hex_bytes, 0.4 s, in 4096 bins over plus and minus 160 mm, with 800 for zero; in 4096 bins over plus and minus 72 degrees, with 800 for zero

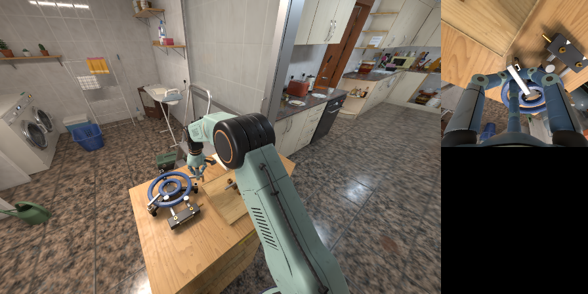R -117 569 529, -2 100 -1, -78 -2 -63, 11, tips 0 -12 146, 15 9 147, -10 5 145. Base. Camera 713, 0 59 81, 100 0 0

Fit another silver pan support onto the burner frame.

6A395C8B07F97FC854FFF800800800800800800800800800800800800
